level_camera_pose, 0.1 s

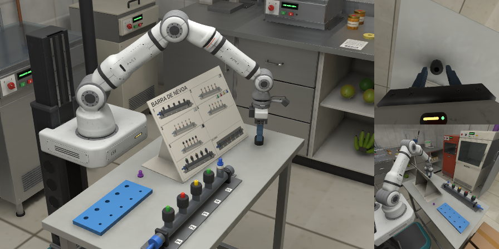R 271 947 1750, 0 100 0, -11 0 -99, 47. Camera 987, 0 46 89, 100 1 0
R568737688500600500489500401047

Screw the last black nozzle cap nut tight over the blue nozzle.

R568740687500600500489500401047
